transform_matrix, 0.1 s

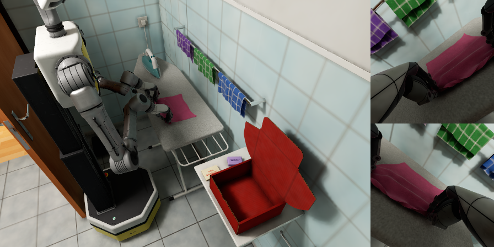R 419 -78 44, 9 0 -100, 100 0 9, 0, tips 19 51 131, 25 63 135, 6 62 134, -11 60 131. L 419 138 43, 8 0 -100, -100 1 -8, 0, tips 18 -48 133, 27 -61 136, 6 -59 135, -11 -54 131. Base. Camera 183 -1079 999, 24 67 -70, 92 -39 -6
right matrix: 0.004 0.996 0.086 0.419 1.000 -0.004 -0.001 -0.078 -0.001 0.086 -0.996 0.044; gripper: 0.000; thumb: 0.019 0.051 0.131; index: 0.025 0.063 0.135; middle: 0.006 0.062 0.134; ring: -0.011 0.060 0.131
left matrix: -0.007 -0.997 0.083 0.419 -1.000 0.007 0.004 0.138 -0.004 -0.083 -0.997 0.043; gripper: 0.000; thumb: 0.018 -0.048 0.133; index: 0.027 -0.061 0.136; middle: 0.006 -0.059 0.135; ring: -0.011 -0.054 0.131
base: 0.000 0.000 0.000

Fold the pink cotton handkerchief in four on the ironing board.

right matrix: 0.005 0.996 0.084 0.408 1.000 -0.005 -0.002 -0.078 -0.002 0.084 -0.996 0.043; thumb: 0.019 0.061 0.126; index: 0.023 0.053 0.131; middle: 0.006 0.061 0.133; ring: -0.011 0.061 0.131
left matrix: -0.007 -0.997 0.083 0.410 -1.000 0.008 0.003 0.139 -0.004 -0.083 -0.997 0.043; thumb: 0.019 -0.064 0.126; index: 0.023 -0.047 0.131; middle: 0.006 -0.054 0.132; ring: -0.011 -0.053 0.131
